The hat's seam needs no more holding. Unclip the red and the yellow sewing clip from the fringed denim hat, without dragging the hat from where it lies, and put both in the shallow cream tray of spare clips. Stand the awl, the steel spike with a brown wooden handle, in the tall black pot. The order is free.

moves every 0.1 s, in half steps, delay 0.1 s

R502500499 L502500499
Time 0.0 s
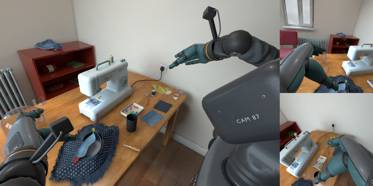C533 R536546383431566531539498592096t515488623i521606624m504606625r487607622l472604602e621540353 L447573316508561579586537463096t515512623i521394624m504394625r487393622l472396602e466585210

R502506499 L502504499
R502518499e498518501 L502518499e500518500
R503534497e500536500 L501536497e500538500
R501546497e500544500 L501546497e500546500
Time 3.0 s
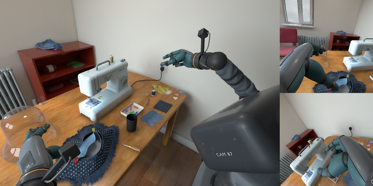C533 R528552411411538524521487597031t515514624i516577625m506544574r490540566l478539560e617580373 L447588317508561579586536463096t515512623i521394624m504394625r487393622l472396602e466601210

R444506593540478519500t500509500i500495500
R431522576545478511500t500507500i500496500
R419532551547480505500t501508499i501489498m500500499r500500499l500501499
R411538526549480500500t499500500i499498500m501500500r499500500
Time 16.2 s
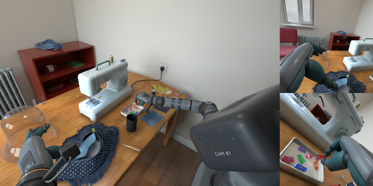C533 R504653451473586543428452551000t516538624i516555625m506545563r490543556l478541551e591606386 L447588317508561579586536463096t515512623i521394624m504394625r487393622l472396602e466601210

R501532497
R501520497t501513495i503486494
R501508497t501500500i500499500
Rt500499500i499501500
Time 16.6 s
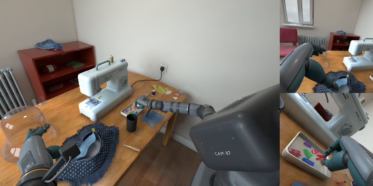C533 R504660451473586543428452551000t516537624i517556626m506545563r490543556l478541551e590611386 L447588317508561579586536463096t515512623i521394624m504394625r487393622l472396602e466600210

Rt500501499i499500499
Rt500500499i500500499
Rt500499499i500501499
Rt500493500i499507500m500499504r500498504l500500502
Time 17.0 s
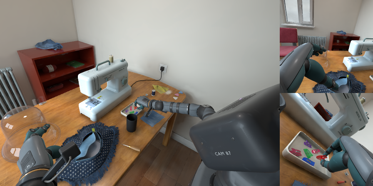C533 R504660451473586543428452551003t516534624i516559625m506545563r490543556l478541551e590610386 L447588317508561579586536463096t515512623i521394624m504394625r487393622l472396602e466601210

Rt500491500i499510500r500499503l500499503
Rt499494500i499507500m500499508r500498507l501498506
Ri500502500r500500504
Rm500501504r500500504l500500503
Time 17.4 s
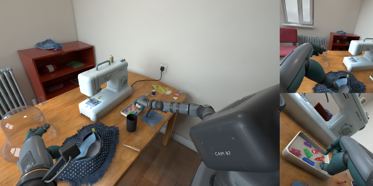C533 R504660451473586543428452551014t515526624i515568625m506543569r490541561l479540556e590610386 L447588317508561579586536463096t515512623i521394624m504394625r487393622l472396602e466601210

Rm500500502r500500502l500500502
Rm500500502r500500502l500500502
Rm500500502
Rm500500502r500499501
R501494497t500498500i500502500r500499501
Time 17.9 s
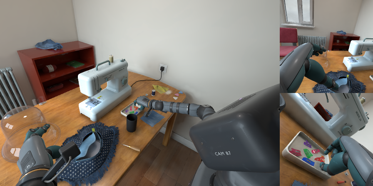C533 R504660451473586543428452551014t515526624i515567625m507543573r490541565l478539559e590610386 L447588317508561579586536463096t515512623i521394624m504394625r487393622l472396602e466601210

R501484497
R501472497
R500460496r500500501
R498446494
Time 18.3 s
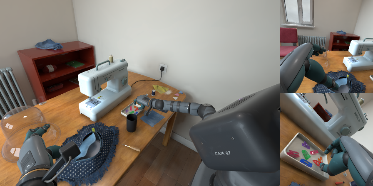C533 R504657451473586543428452551017t515524624i515569625m507543574r490540565l478539559e591609386 L447588317508561579586536463096t515512623i521394624m504394625r487393622l472396602e466601210

R492434490498502501500
R478432476494504502500
R459438456489504504500
R439446438483506506500
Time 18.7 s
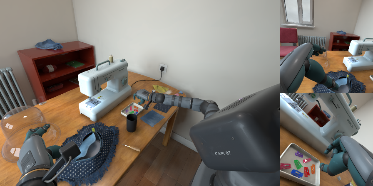C533 R502644449473587542430452553017t515524624i515569625m507543574r490540566l478539559e592603387 L447588317508561579586536463096t515512623i521394624m504394625r487393622l472396602e466601210

R429454427481508507500
R424460420479510508500
R425464417479510508500e436494507
R426470415479512508500
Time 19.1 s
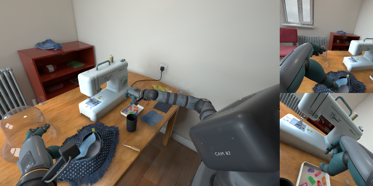C533 R485633431470591530436458565017t515524624i515569625m507543574r490540566l478539559e580602389 L447588317508561579586536463096t515512623i521394624m504394625r487393622l472396602e466600210

R427474412480512510500
R429482410480512510500
R432486408482514509500
R433494406483516511500
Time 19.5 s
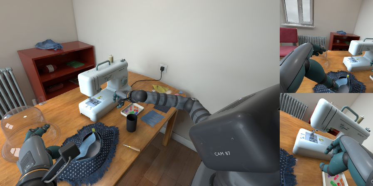C533 R471629414467592520444463575017t515524624i515569625m507543574r490540566l478539559e568603388 L447588316508561579586536463096t515512623i521394624m504394625r487393622l472396602e466600210

R435500403483516511500e416506477
R442508407483516511500
R450516414485514510500
R461530433488510509500
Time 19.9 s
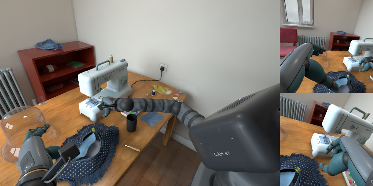C533 R456628393461591513457470585017t515524624i515569625m507543574r490540566l478539559e551605383 L447588316508561579586536463096t515512623i521394624m504394625r487393622l472396602e466600210

R475542458491508505500
R490548480
R500542494
R502530499
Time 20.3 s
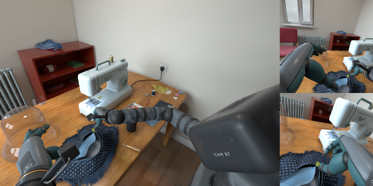C533 R450638383458590509464474590017t515524624i515569625m507543574r490540566l478539559e543612378 L447588316508561579586536463096t515512623i521394624m504394625r487393622l472396602e466600210

hold
R504502500
hold
hold
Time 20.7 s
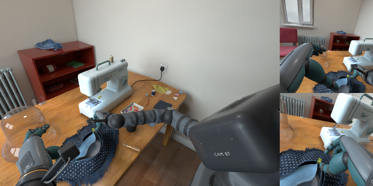C533 R450641383458590509463474589017t515524624i515569625m507543574r490540566l478539559e543612378 L447588316508561579586536463096t515512623i521394624m504394625r487393622l472396602e466600210

hold
hold
R503500503
Re501494502
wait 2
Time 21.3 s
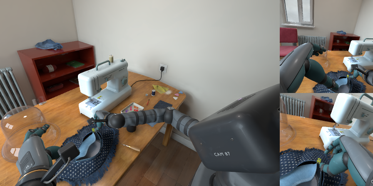C533 R450641383458590509463474589017t515524624i515569625m507543574r490540566l478539559e543612378 L447588316508561579586536463096t515512623i521394624m504394625r487393622l472396602e466600210

hold
R498510501
R494520500501500502500
R490524502
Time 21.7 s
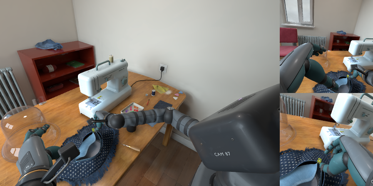C533 R449643383458590509463474589017t515524624i515569625m507543574r490540566l478539559e543613378 L447588316508561579586536463096t515512623i521394624m504394625r487393622l472396602e466600210

R491524504499502503500
R491524504
R492520501
R497512499
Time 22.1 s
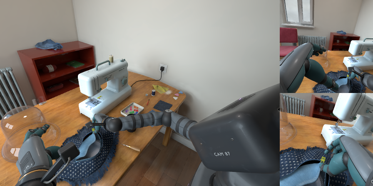C533 R446648384457590509464474590017t515524624i515569625m507543574r490540566l478539559e542615376 L447588316508561579586536463096t515512623i521394624m504394625r487393622l472396602e466600210

hold
R503498501
Rt501502500i500498500
Rt501504500i500495500
hold
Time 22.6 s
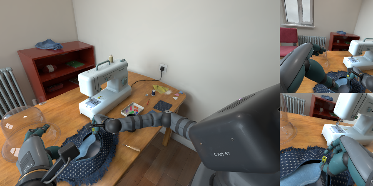C533 R446649384457590509464474590015t515525624i515568625m507543574r490540566l478539559e541616376 L447588316508561579586536463096t515512623i521394624m504394625r487393622l472396602e466600210

Rt500503500i500495500
Rt500503500i500495500
Ri500495500
Rt499503500i500495500
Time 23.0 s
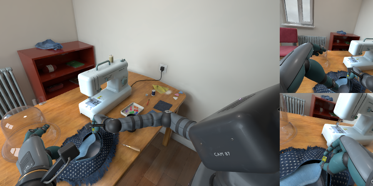C533 R446649384457590509464474590007t515530624i516561626m507543574r490540566l478539559e541615376 L447588316508561579586536463096t515512623i521394624m504394625r487393622l472396602e466600210

Rt500503500i501495500
Rt500503500i501495500
Rt500503501i501495500
Rt500501501i500498500
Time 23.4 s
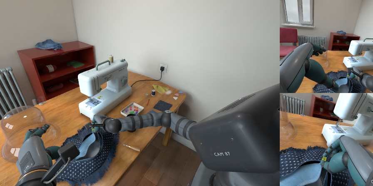C533 R446649384457590509464474590003t515532624i516557626m507543574r490540566l478539559e541615376 L447588316508561579586536463096t515512623i521394624m504394625r487393622l472396602e466600210

Rt501511496i502488495m500500499r500500499l501500499
Rt502524490i504476488m500500497r500500497l501500497
Rt504533484i506469482
Rm500500497r500500497
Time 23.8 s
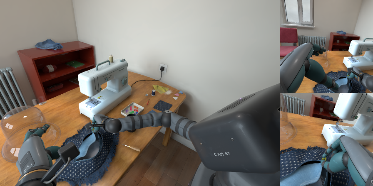C533 R446649384457590509464474590000t514535624i517553625m507543572r490540564l479539557e541615376 L447588316508561579586536463096t515512623i521394624m504394625r487393622l472396602e466600210

Rt506530486i505472484m500500497r500500497l500500498
Rm500500497l500500498
Rt509529487m500500497r500500497l500501498
hold
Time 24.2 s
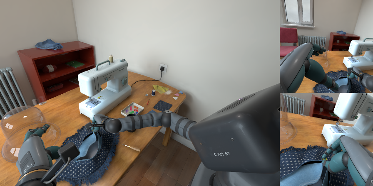C533 R446649384457590509464474590000t510536623i517551624m507543568r490540561l479540555e541615376 L447588316508561579586536463096t515512623i521394624m504394625r487393622l472396602e466600210

Rt511529486i505474485m500500497r500501497l500501498
hold
R502498499500498500500t511529486m500500497r500501498l500501498
R502496499500496500500
